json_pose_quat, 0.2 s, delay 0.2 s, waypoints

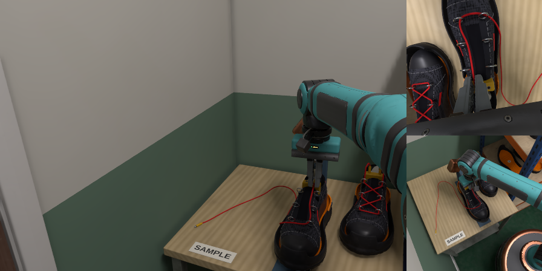R 568 371 150, 0 0 -100, -24 97 0, 5. Camera -238 77 615, 73 58 -36, 61 -79 -7
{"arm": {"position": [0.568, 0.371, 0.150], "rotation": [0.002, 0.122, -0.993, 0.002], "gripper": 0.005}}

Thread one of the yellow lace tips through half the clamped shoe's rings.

{"arm": {"position": [0.548, 0.370, 0.160], "rotation": [0.002, 0.122, -0.993, 0.001], "gripper": 0.000}}
